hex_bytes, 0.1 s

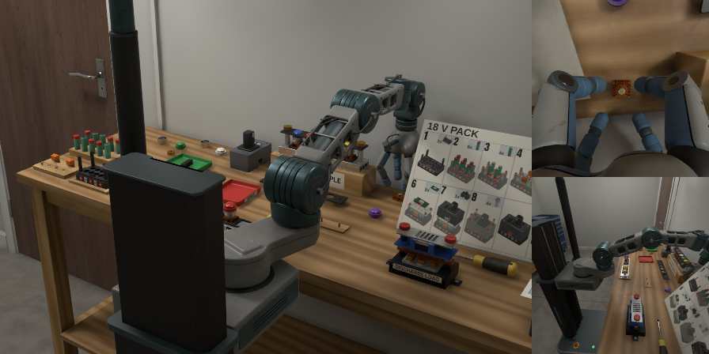R 386 814 1842, 0 100 0, -7 0 100, 60, tips 0 -40 157, 39 0 157, 0 39 157, -40 0 158. Base. Camera 875, 0 40 92, 100 0 0

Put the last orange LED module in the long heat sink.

802809854800800800A168008148007DF8007FA8007DF7FA82E8007FA800800800
